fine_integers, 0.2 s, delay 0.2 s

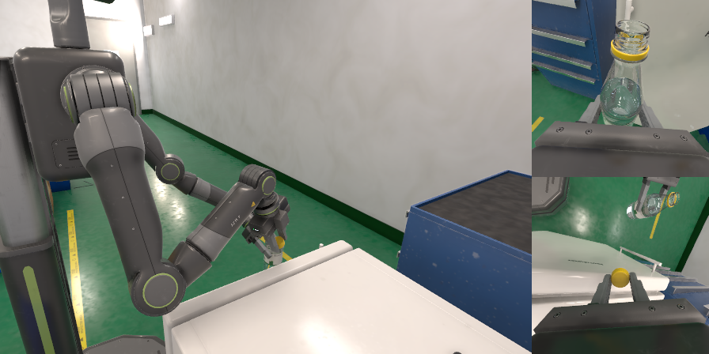R 452 -295 900, 39 10 -92, 83 40 40, 32. L 577 -85 710, 29 -80 -53, -94 -34 0, 60. Camera 54 -886 1342, 48 81 -35, 87 -50 4
45156,-29529,89981,15206,23845,4380,3248,57665,-8538,70983,19193,-13474,10710,5988

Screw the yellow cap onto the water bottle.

50336,-20577,89583,13037,24802,4210,2622,57692,-8533,71057,19174,-13465,10728,5585
